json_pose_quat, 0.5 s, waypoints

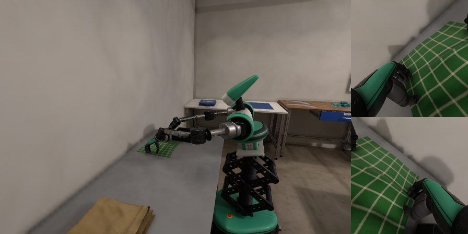R 700 60 15, 1 1 -100, 100 2 1, 31, tips 15 27 123, 21 74 125, 4 74 125, -12 70 122, -28 72 109. L 702 287 15, 2 1 -100, -100 -1 -2, 54, tips 15 -10 124, 21 -79 126, 4 -79 126, -13 -79 122, -28 -81 109. Base. Camera 23 1377 681, 38 -88 -29, -92 -40 -1
{"right": {"position": [0.700, 0.060, 0.015], "rotation": [0.000, -0.702, -0.713, -0.006], "gripper": 0.031, "thumb": [0.015, 0.027, 0.123], "index": [0.021, 0.074, 0.125], "middle": [0.004, 0.074, 0.125], "ring": [-0.012, 0.070, 0.122], "little": [-0.028, 0.072, 0.109]}, "left": {"position": [0.702, 0.287, 0.015], "rotation": [0.010, -0.711, 0.703, -0.006], "gripper": 0.054, "thumb": [0.015, -0.010, 0.124], "index": [0.021, -0.079, 0.126], "middle": [0.004, -0.079, 0.126], "ring": [-0.013, -0.079, 0.122], "little": [-0.028, -0.081, 0.109]}, "base": [0.000, 0.000, 0.000]}

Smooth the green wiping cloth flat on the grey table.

{"right": {"position": [0.700, 0.060, 0.009], "rotation": [0.005, -0.702, -0.713, -0.001], "gripper": 0.033, "thumb": [0.015, 0.025, 0.124], "index": [0.022, 0.074, 0.125], "middle": [0.004, 0.073, 0.126], "ring": [-0.012, 0.068, 0.122], "little": [-0.027, 0.071, 0.109]}, "left": {"position": [0.701, 0.288, 0.009], "rotation": [0.007, -0.711, 0.703, -0.003], "gripper": 0.037, "thumb": [0.016, -0.016, 0.125], "middle": [0.004, -0.079, 0.125], "little": [-0.028, -0.082, 0.109]}}
